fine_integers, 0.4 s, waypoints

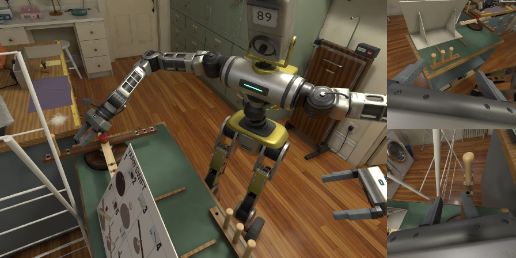R 590 -451 154, 83 -13 -55, -15 -99 0, 40. L 351 365 285, 41 -77 -49, -90 -43 -7, 110. Base. Camera 873 288 783, -63 -45 -63, -62 79 5
59031,-45095,15357,26911,-1999,14594,3983,35148,36505,28502,19730,-12987,12101,11000,0,0,0

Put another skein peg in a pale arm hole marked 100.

54521,-30742,14469,28397,1417,14370,3983,35167,36502,28509,19732,-12987,12100,11000,1,-1,3
